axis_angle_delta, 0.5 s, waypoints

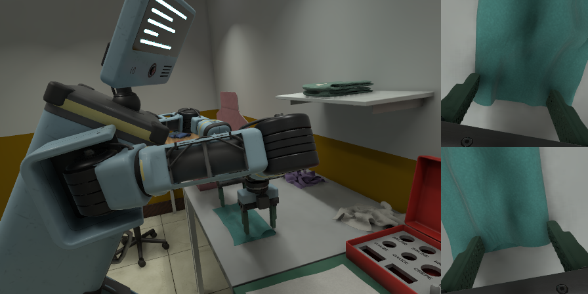R 450 -72 27, 0 1 -100, 100 -2 0, 74. L 442 135 26, 1 0 -100, -100 0 -1, 80. Base. Camera 156 -771 466, 26 94 -24, 95 -29 -10

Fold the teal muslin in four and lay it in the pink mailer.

right position: -1.2 -0.1 -1.5; rotation: 0.83 -0.56 -0.02 0.1; gripper: 7.9
left position: -0.4 0.0 -1.4; gripper: 8.4
